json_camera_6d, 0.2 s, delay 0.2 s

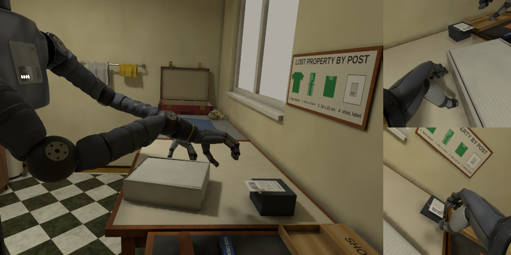R 105 99 795, 44 84 30, 89 -46 -1, 46, tips 15 16 124, 21 77 125, 4 77 125, -13 78 122, -28 79 110. L -47 148 1055, -12 95 -28, -99 -9 11, 78, tips 15 -1 125, 21 -94 126, 4 -93 125, -12 -94 121, -27 -93 108. Base. Camera 442, 5 -97 -23
{"right": {"position": [0.105, 0.099, 0.795], "rotation": [-0.133, -0.268, 0.954, 0.886, -0.463, -0.007], "gripper": 0.046, "thumb": [0.015, 0.016, 0.124], "index": [0.021, 0.077, 0.125], "middle": [0.004, 0.077, 0.125], "ring": [-0.013, 0.078, 0.122], "little": [-0.028, 0.079, 0.110]}, "left": {"position": [-0.047, 0.148, 1.055], "rotation": [-0.076, -0.293, -0.953, -0.990, -0.089, 0.106], "gripper": 0.078, "thumb": [0.015, -0.001, 0.125], "index": [0.021, -0.094, 0.126], "middle": [0.004, -0.093, 0.125], "ring": [-0.012, -0.094, 0.121], "little": [-0.027, -0.093, 0.108]}, "base": [0.000, 0.000, 0.000]}

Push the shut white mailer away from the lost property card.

{"right": {"position": [0.105, 0.099, 0.795], "rotation": [-0.133, -0.268, 0.954, 0.886, -0.463, -0.006], "gripper": 0.046, "thumb": [0.015, 0.016, 0.124], "index": [0.021, 0.077, 0.125], "middle": [0.004, 0.077, 0.125], "ring": [-0.013, 0.077, 0.122], "little": [-0.028, 0.079, 0.110]}, "left": {"position": [-0.048, 0.149, 1.053], "rotation": [-0.075, -0.292, -0.954, -0.990, -0.089, 0.105], "gripper": 0.078, "thumb": [0.015, -0.001, 0.125], "index": [0.021, -0.094, 0.126], "middle": [0.004, -0.093, 0.125], "ring": [-0.012, -0.093, 0.122], "little": [-0.028, -0.095, 0.107]}, "base": [0.000, 0.000, 0.001]}
